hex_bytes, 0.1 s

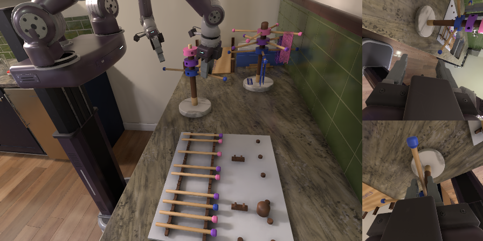R 67 315 774, -11 97 22, -62 11 -78, 23. L -137 304 1034, 28 64 -71, 3 -75 -66, 66. Base. Camera 508, -6 57 82, 99 11 0

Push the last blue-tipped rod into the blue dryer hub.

80183878B7FC7FE7F3C218008008008008008004C4800800800
